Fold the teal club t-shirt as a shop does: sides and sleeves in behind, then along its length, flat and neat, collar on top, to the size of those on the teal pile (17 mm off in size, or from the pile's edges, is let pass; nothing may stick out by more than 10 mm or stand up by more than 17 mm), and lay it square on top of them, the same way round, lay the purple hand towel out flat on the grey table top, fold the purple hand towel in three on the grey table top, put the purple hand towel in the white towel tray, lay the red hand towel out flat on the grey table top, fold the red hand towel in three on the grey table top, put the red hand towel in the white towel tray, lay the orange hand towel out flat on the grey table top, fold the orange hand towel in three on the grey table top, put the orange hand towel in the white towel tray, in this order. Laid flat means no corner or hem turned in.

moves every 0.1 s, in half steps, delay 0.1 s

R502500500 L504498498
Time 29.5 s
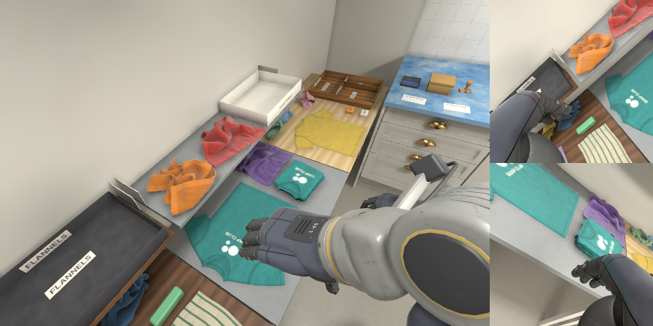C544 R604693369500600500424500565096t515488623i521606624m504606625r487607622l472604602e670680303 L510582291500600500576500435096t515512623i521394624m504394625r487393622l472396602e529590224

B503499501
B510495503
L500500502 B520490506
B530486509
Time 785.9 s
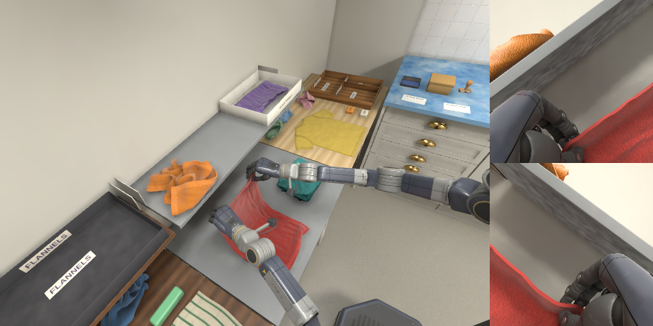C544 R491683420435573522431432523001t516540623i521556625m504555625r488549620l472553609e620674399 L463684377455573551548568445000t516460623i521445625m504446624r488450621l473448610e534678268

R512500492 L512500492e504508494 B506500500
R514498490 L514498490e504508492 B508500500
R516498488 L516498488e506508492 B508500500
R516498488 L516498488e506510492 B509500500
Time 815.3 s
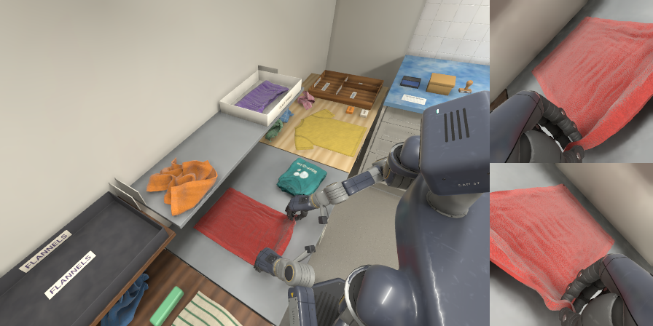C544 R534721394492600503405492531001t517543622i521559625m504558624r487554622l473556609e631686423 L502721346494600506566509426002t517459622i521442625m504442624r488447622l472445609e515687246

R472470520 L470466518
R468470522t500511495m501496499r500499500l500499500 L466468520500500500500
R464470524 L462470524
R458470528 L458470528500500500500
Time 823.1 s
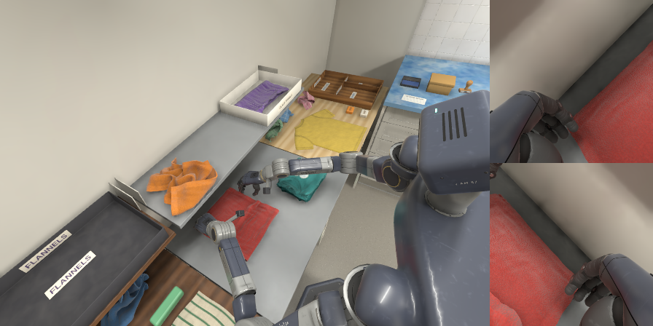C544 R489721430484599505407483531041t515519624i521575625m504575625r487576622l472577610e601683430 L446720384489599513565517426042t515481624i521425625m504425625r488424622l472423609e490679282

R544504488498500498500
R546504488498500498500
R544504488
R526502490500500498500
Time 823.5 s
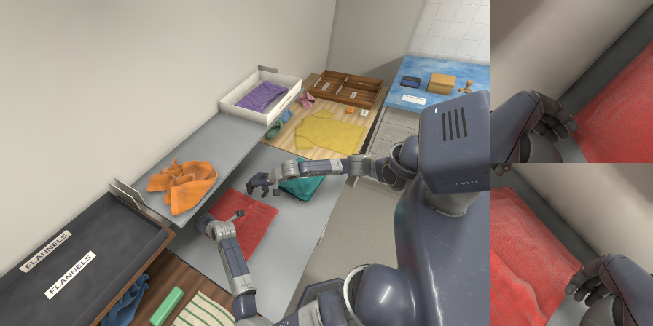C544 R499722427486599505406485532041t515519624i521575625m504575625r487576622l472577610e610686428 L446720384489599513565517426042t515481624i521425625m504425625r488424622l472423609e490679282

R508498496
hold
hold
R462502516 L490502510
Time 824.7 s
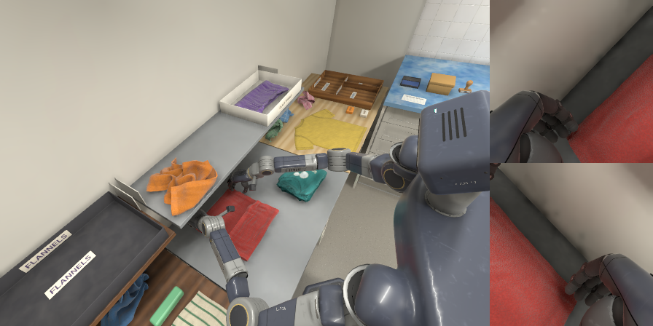C544 R471726440487599504406487531043t515518624i521576625m504576625r487576622l472578610e580675430 L435726393490599511565514426043t514482624i521424625m504424625r488424622l472422609e487673296

R462518526496500488500e430462482 L466520522490498490500
R470520522496500486500 L472520520488500490500
R478520514496500486500 L480520516488500492500
R492520504 L490518506492500496500
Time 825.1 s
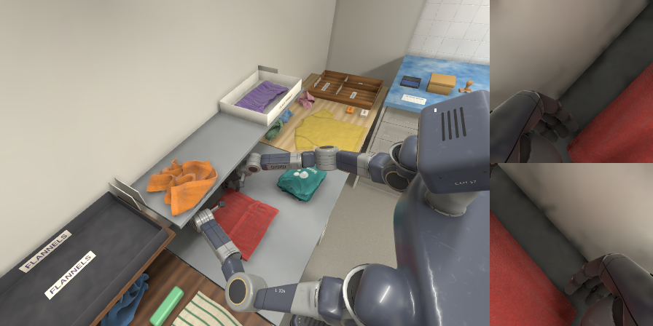C544 R463731445497600501405497531043t515518624i521576625m504576625r487576622l472578610e565668425 L428731398498600503566503425043t514482624i521424625m504424625r488424622l472422609e488667312

R500516498 L500516498498500498500
R504512498 L504514496
R504508498 L504510496
R504506498 Lt501501500
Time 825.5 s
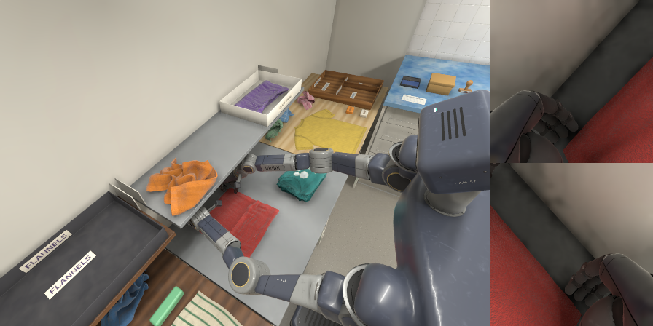C544 R462734445499600500405499531043t515518624i521576625m504576625r487576622l472578610e564668423 L427734398500600501566501425043t514482624i521424625m504424625r488424622l472422609e490666316

hold
Rt501499500
Rr500497500l500498500 Lt501501500r500503500l500502500
Rt501507500i500497500m500498500r500494500l500495500 Lt501495500i500503500m500502500r500506500l500506500
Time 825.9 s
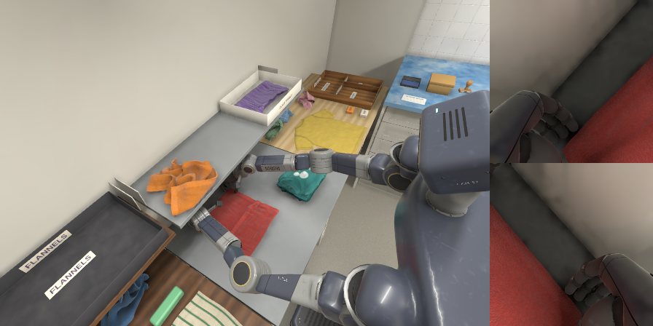C544 R462734445499600500405499531043t515518624i521576625m504576625r487576622l472578610e563668423 L427735398500600501566501425043t514482624i521424625m504424625r488424622l472422609e490666316

Rt501514498i500493499m500496499 Lt501499500i500502500r500501500l500501500
Rt502519497i500491499m500495499 Lt501494500i500503500r500503500l500504500
Rt501516497i500492499m500495499r500497500l500497500 Lt500498500i500502500m500503500r500500499l500500499
Rt501510498i500494499m500495499r500496500l500496500 Lt501494500i500503500m500502500r500504500l500504500
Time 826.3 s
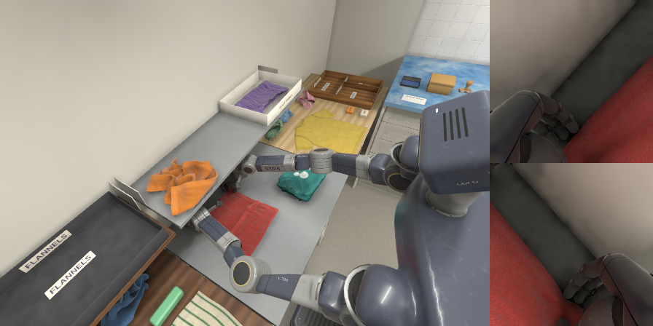C544 R462735445499600500405499531020t516534621i521567624m504571624r487570622l472573610e563668423 L428735398500600500566501425038t515479624i521427625m504426625r488428621l472427609e490666316

Rt500502500i500497500m500496500r500495500l500495500 Lt501487498i500507499m500504499r500504500l500503500
Rt500497502i500499501r500496500l500495500 Lt502482496i499509498m500505499r500504500l500504500
Rt499495502i500501501r500497500l500496500 Lt501488497r500504500l500504500
Rt499494502m500499501r500497500l500496500 Lt500497500i500502500r500504500l500504500
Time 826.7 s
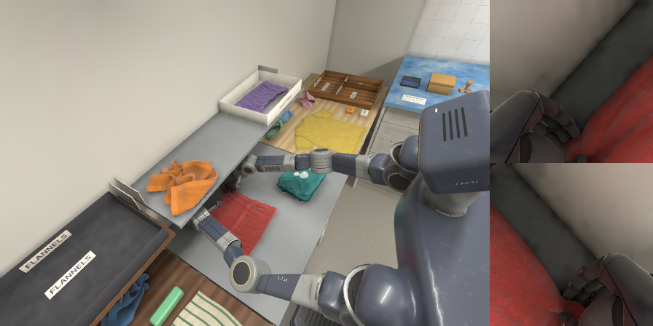C544 R462735445499600500405499531015t516536622i521565625m504567624r487565622l472567610e563668423 L428735398500600500566501425016t516465621i520436624m504432624r488433621l472431609e490666316

Rt499494502r500497500 Lt499504502r500504500l500504500
Rt499494502 Lt499505502i500499501
Rm500499500 Lt499505502m500501501r500502500l500502500
Rt500494501i500501500m500501500r500501500l500501500 Lt500505502i500498501m500500501r500499500l500499500
Rt500492501i500503500m500502500r500505500l500505500 Lt500507502i500497501m500499501r500496500l500496500
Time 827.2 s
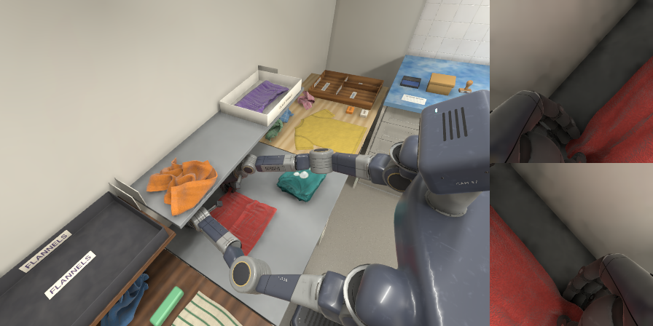C544 R462735445499600500405498532018t515533623i521566625m504566625r487562622l472564610e563668423 L427735398499600501566501425019t515468623i521435625m504433625r488437621l472435609e490666316

Rt500491501i500504500m500503500r500508500l500507500 Lt500508501i500496500m500498500r500493500l500493500
Rt499492501l501506500 Lt499508501i500497500m500498500
Rt499492501 Lt499508501
Rt500497501i500498500m500499500r500499500l500499500 Lt500505501i500501500m500502500r500501500l500501500
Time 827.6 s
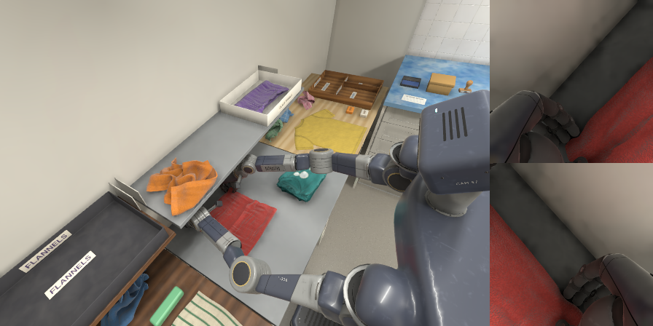C544 R462735445499600500405498532027t515527623i521570625m504569625r487570622l473571610e563668423 L427735398499600501566501425027t515473624i521431625m504431625r488430621l472428609e490666316

Rt500504500i500499500r500495500l500495500 Lt500498500m500501500r500506500l500506500
Rt501511498i500495499m500497499 Lt501492498i500503499m500502499
Rt502517496i500493499m500496499 Lt501488497i500505499m500502499
Rm500496499r500498500 Lt501488497i500505499m500503499
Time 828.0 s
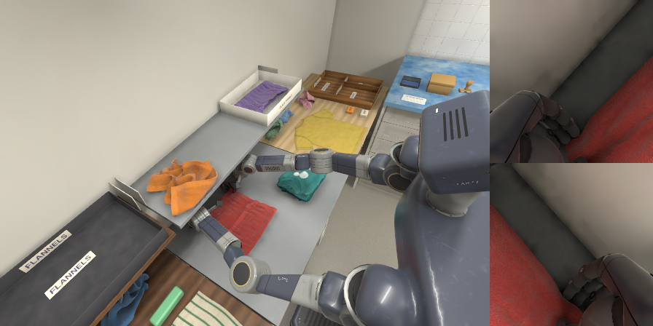C544 R462735445499600500405499532014t516536622i521565624m504566624r487565622l473567610e563668423 L428735398500600501566501425019t515467623i521434624m504433625r488436621l472434609e490666316

Rt501510497i500495499m500496499r500498500l500498500 Lt501488497i500506499m500503499
Ri499495499m500496500r500497500l500497500 Lt501491498i500505499m500503500r500501500l501501500
Rt500505499r500497500 Lt501493498i500505499m500503500r500502500l501502500
Ri500495499m500497500l500498500 Lt500494498i500505499m500504499r500503500l500503500
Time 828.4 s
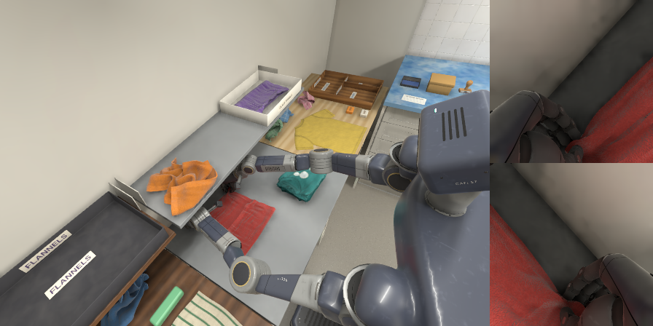C544 R462735445499600500405499532005t517543620i520562624m504563624r487562622l473564610e564668423 L428735398500600501566501425006t517458621i521439624m504436624r488437621l473435609e490667316

Rt500506499i500494499m500497499r500498500l500498500 Lt500494498i500505499r500503500l500503500
Rt500506498m500496499r500498500l500497500 Lt500493498i500505499m500504499
Rt500507498i500493498r500498500 Lr500502500
Rm500496499r500498500 Li500505499l500501500
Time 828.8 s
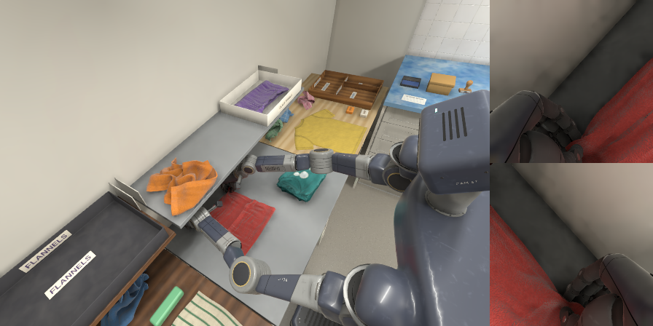C544 R462735445499600500405499532004t517543621i521562625m504561625r487559622l473561610e564668423 L427735398500600501566501425004t517457621i521439624m504437624r488440621l473438609e490667316

Rm500496499r500498500l500499500 Lt500492497i500506498m501504499r500502500l500502500
Rt500508497i500492498m500495499
Rl500499500
Rr500499500 Li499506498m500504499
Rl500499500
Rt500509497m500495498
Li500507498r500501500l500501500
Ri499492497l500499500
Ri499491497r500499500
Lt500491497m500504498
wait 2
R508490496502500508500 L506490494506500506500
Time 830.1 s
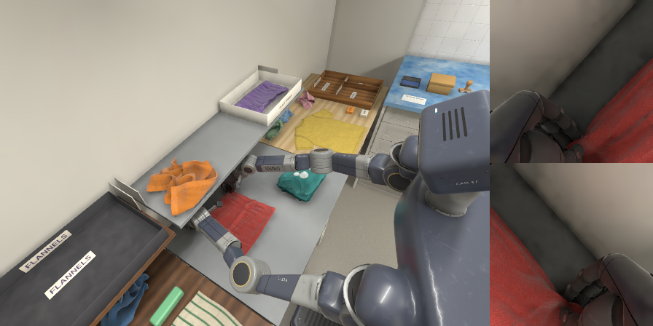C544 R462735445499600500405499532003t517543621i521562625m504560625r487556622l472558610e564668423 L427735398499600501566501425003t517457621i521440624m504439624r488443621l472441609e490667316

R514480494506500516500 L510478490514500512500m501504499
R516472492508500520500 L514470488518500516500e484520428
R518468488508500522500 L518468486518500516500i500508498
R520468488508500524500 L520470484518500516500r500501500l500501500
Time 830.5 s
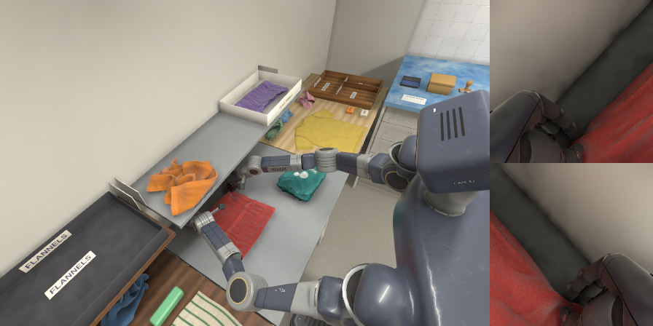C544 R464731445487599505406486531003t517543621i521562625m504560625r487556622l472558610e575673428 L429730397490599511566514426001t518456621i521439624m504441624r488443621l472441609e487671301

R520470488508500524500e552526510 L520470486520500516500t499491497
R520472486508500526500 L522472484520500516500m500503499
R522472484508500526500 L524472482520500518500r500501500l500501500
R526470482508500526500 L528470482520502518500t499491496i499509497m500503499
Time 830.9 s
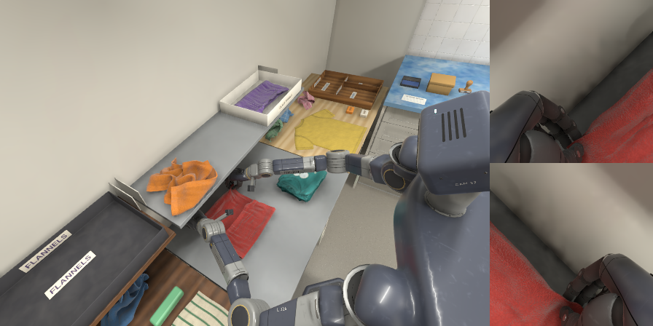C544 R468724442468594511411466530002t517544621i521562625m503561625r487556622l472558610e588682428 L433724394478594525563533430001t518456622i521439625m504441624r488444621l472442609e491681288

R530470480508500524500 L530470480520502518500l500501500
R534470478506500520500 L534470474516500514500
R538470474506500516500 L540472470512500510500i500510497
R544472470506500514500 L546472468512500510500
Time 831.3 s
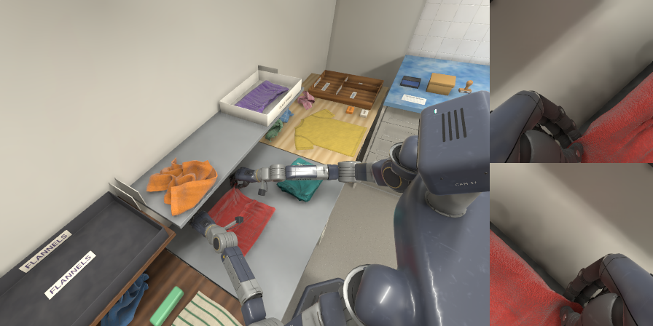C544 R474717438453587516418450528002t517544621i521562625m503561625r487556622l472558610e600692421 L439717390467587537557550435000t517456621i521439625m504442624r488444621l472443609e502691279

R550474466506500514500 L552474464512500510500
R554478464504498514500 L556478460510500510500e568538464
R554486464504498514500 L556486460510500510500m500503499r500501500e574534468
R552502466 L554500464
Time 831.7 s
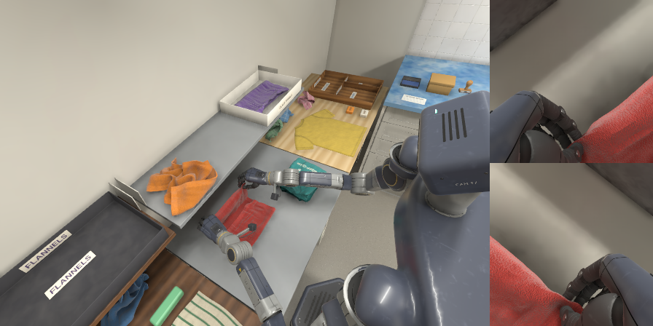C544 R484711431443580519424440525002t517544621i521562625m503561625r487556622l472558610e612701409 L450711382460580544553560440000t518455621i521439625m504442624r488444621l472443609e518701271

R550514466e546520450 L552516464
R550526466500500500500e546516450 L552526464
R548532466 L552534464
R546538468 L550538466500500500500e566508474
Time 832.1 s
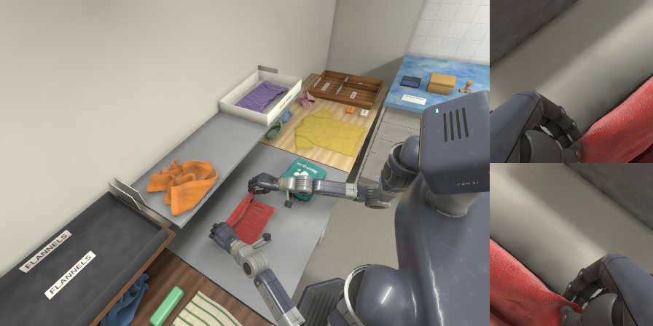C544 R495715423441579520425438525002t517544621i521562625m503561625r487556622l472558610e623705397 L462715374459579546552562441000t518455621i521439625m504442624r488445621l472443609e535706267

R544542472 L546540468e546498464
R534538476 L536540472
R524532482e526494490 L524536480
R518530486e520494500 L518530486e508494482
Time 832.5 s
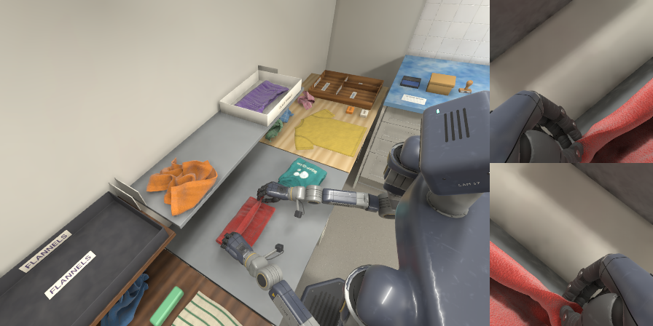C544 R503723418441578520426438525002t517544621i521562625m503561625r487556622l472558610e630705390 L470723368458578546552562442000t518455621i521439625m504442624r488445621l472443609e545705261

R516526490e516496500 L514526490e502494482
R512518494e510498498 L510520490t499491496e502496490
R508512494e506498498 L508514492e504498494
R506506496e504498500
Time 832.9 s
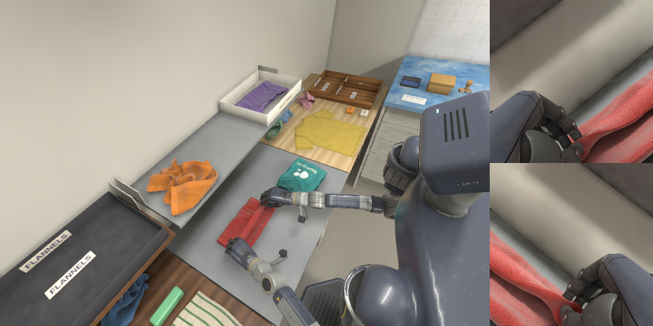C544 R506729416442579520425438525002t517544621i521562625m503561625r487556622l472558610e633704389 L473729366459579546552562441000t518455621i521439625m504442624r488445621l472443609e546705259

hold
R502500500
hold
Lt499491497
R502498498500500498500i500491497 L502498498498500498500t499495499i499508498m500502500r500499500l500499500
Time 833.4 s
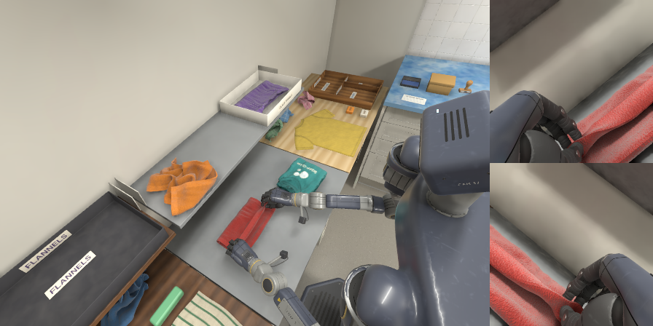C544 R506729416442579520425439525002t517544621i521562625m503561625r487556622l472558610e633704389 L473729366459579546552562441000t518455621i521439625m504442624r488445621l472443609e546704259

R502498498498500496500t499506498 L504498498t498506502i500502499m500497501r500494500l500494500
R504498496t499502500i500493498m501497499r500502500l500502500e502494520 L506498498498500498500t497514503i500498500m500495501r500491500l500492500e482494490
R506500496498500496500t498492502i500499499m501501499r500506500l500506500e506494522 L506498496496500496500i500498500r500494500l500494500
R508500494498500494500t498485503i500503500m500504500r500509500l500509500e504492524 L508498494494500496500t499512501i500495500m500495500r500494500l500494500
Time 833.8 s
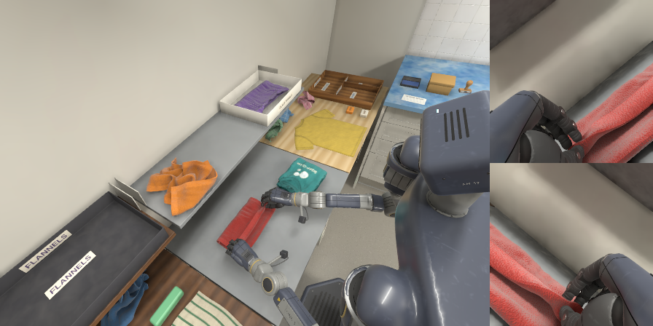C544 R507729415444580519424441525003t517543622i521562625m504561625r487557622l472559610e634703393 L474729366460580544553559440010t516464624i521439625m504439625r488438621l472436609e541703256

R510498492498500492500t498486502i500502500m500504500l500506500e506490528 L510500494494500496500t500505500i500497500m500497500r500497500l500497500e474488486
R514498490498500492500t499487502i500505501m500506501r500506500l500506500e508488528 L514500492494500494500t500505500i500496500m500496500r500495500l500496500
R518500490498500492500t500494500e510486528 L516498490494500494500i500497500m500497500l500497500
R518498488496500492500t500496500i500505500m500504500r500504500l500505500e508486528 L518498488494500494500t500504500i500496500m500496500r500496500l500496500
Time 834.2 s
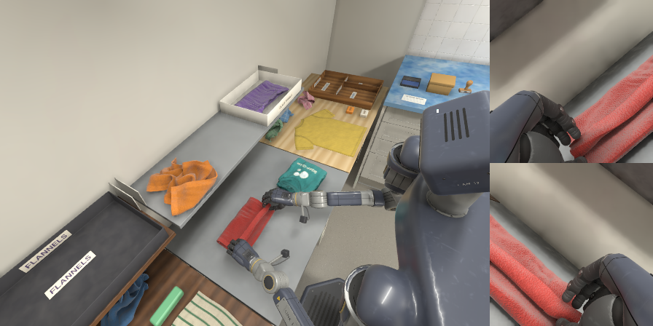C544 R509729414448584517420446526024t515527625i521566625m504566625r487566622l472568610e635700399 L476729364464584540556554437023t515472624i521434625m504434625r488433621l472432609e537701253

R518498488496500490500i500503500e506486528 L518498488492500494500t500503500i500497500m500497500
R518498486498500490500t500496500i500504500m500504500r500505500l500504500e504486526 L520498488492500494500t500504500i500496500m500496500r500496500l500496500
R518498488496500490500t500496500i500503500 L520498488492500492500t500504500i500497500m500497500e474484486
R520496486496500490500t500495500i500505500m500505500r500505500l500504500 L520498488490500492500t500505500i500495500m500495500r500495500l500495500e472484486
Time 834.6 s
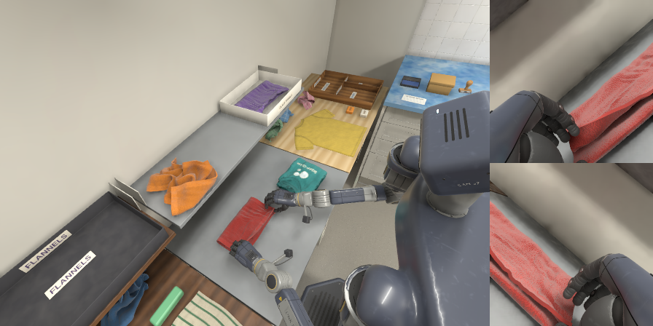C544 R513729411455588515417452528032t515524624i521570626m504570625r487571622l472573610e637697405 L480729361468588536558548435032t515476624i521430625m504430625r488429621l472427609e533698250

R520496486496500488500i500503500r500503500 L520496486490500492500m500497500r500497500e478488490
R520496486496500488500t500495500i500505500m500505500r500504500l500505500 L522494486492500492500t500505500i500495500m500495500r500495500l500495500
R520494486496500488500i500503500m500503500 L520494486492500492500r500497500
R520486486496500486500t500495500i500505500m500505500r500505500l500505499 L520488488490500490500t500505500i500495500m500495500r500495500l500495500
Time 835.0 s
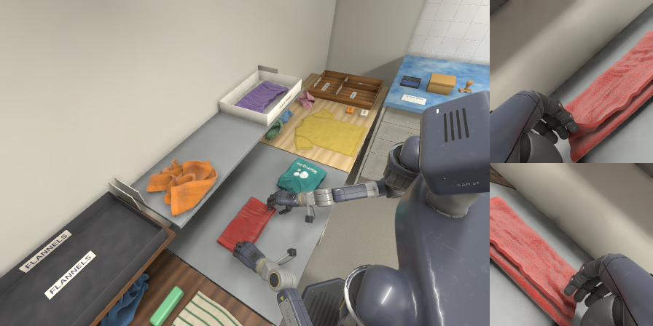C544 R518729408463592512413461529042t515518624i521576626m504576626r487576622l472578610e637695409 L485729358474592530561540432043t515482624i521424625m504424625r488424621l472422609e529696247

R518478486496500486500i500503500m500503500r500503500 L518478488488500490500i500497500r500497500l500497500
R516470488496500486500t500495500i500505500m500505500r500505500l500505500 L518468490488500490500t501505500i500495500m500495500r500495500l501495500
R516466488496500486500 L518466490488500490500
R512476492496500490500 L512478492
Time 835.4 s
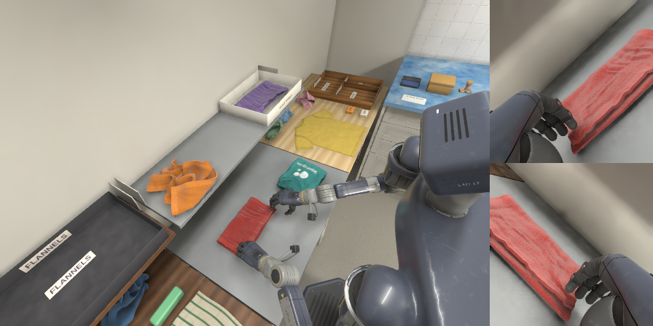C544 R522724406473596509409471530052t515513624i521581626m504581626r487581622l472584609e635693414 L489723356481596521564529429053t515487624i521419625m504419625r487419621l472416609e523694249

Lt500501500
L502498498
hold
R496500500 L500500504
